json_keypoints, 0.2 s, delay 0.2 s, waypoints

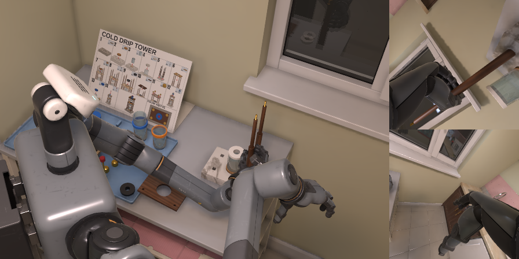R 542 -224 1278, 0 0 -100, 100 0 0, 96, tips 17 -13 122, 29 106 123, 6 107 125, -18 107 121. L 677 202 977, 37 93 1, -93 37 0, 19, tips 17 -27 123, 25 -63 125, 6 -62 124, -14 -63 121. Base. Camera -14 -780 2315, 30 62 -72, 91 -40 3
{"right": {"points": [542.3, -224.3, 1398.5, 484.3, -224.2, 1278.5, 600.3, -224.3, 1278.5], "thumb": [16.8, -12.7, 121.9], "index": [29.1, 106.0, 123.5], "middle": [5.6, 107.0, 124.6], "ring": [-18.0, 106.8, 121.1]}, "left": {"points": [633.0, 89.9, 976.6, 658.7, 208.7, 977.3, 694.9, 194.5, 977.2], "thumb": [16.6, -27.2, 123.3], "index": [24.9, -62.7, 124.9], "middle": [5.6, -62.4, 124.4], "ring": [-14.0, -62.8, 121.2]}, "base": [0.0, 0.0, 0.000]}

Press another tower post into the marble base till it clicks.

{"right": {"points": [541.9, -224.5, 1398.6, 483.9, -224.3, 1278.6, 599.9, -224.5, 1278.6]}, "left": {"points": [633.4, 89.7, 977.0, 667.6, 205.2, 977.6, 686.8, 197.7, 977.5], "thumb": [18.5, -49.7, 115.6], "index": [23.7, -49.6, 120.4], "middle": [5.6, -56.5, 121.9], "ring": [-13.9, -56.4, 121.2]}, "base": [0.1, 0.1, 0.000]}
